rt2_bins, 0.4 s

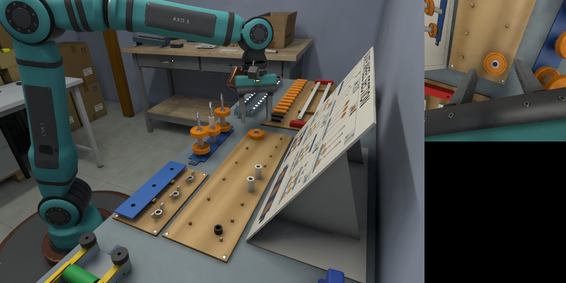R 652 288 63, 10 -19 -98, -88 -47 1, 63. Camera 869 -404 397, -41 77 -49, 90 43 -6

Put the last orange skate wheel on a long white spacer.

0 128 128 124 128 128 128 110
